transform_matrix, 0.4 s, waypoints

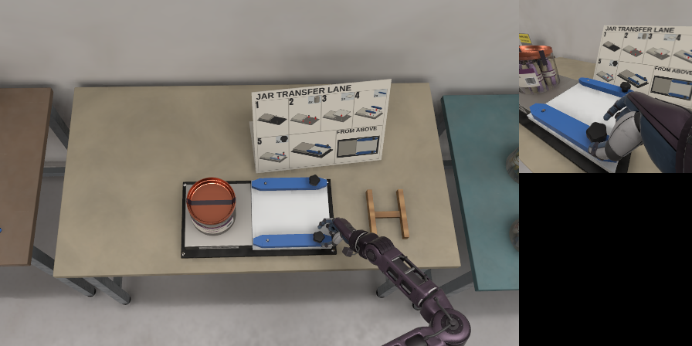R 457 -314 94, 9 61 -79, 99 -14 0, 27, tips 13 12 105, 13 67 105, 5 37 54, -9 36 47, -19 35 43. Base. Camera 124 24 1608, 35 -13 -93, -29 -96 3
matrix: 0.111 0.990 0.087 0.457 0.782 -0.142 0.607 -0.314 0.613 0.001 -0.790 0.094; gripper: 0.027; thumb: 0.013 0.012 0.105; index: 0.013 0.067 0.105; middle: 0.005 0.037 0.054; ring: -0.009 0.036 0.047; little: -0.019 0.035 0.043
base: 0.000 0.000 0.000

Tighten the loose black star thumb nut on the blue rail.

matrix: 0.111 0.990 0.088 0.453 0.782 -0.142 0.607 -0.339 0.613 0.002 -0.790 0.138; gripper: 0.033; thumb: 0.012 0.008 0.105; index: 0.013 0.070 0.105; middle: 0.005 0.036 0.061; ring: -0.009 0.035 0.054; little: -0.018 0.032 0.049
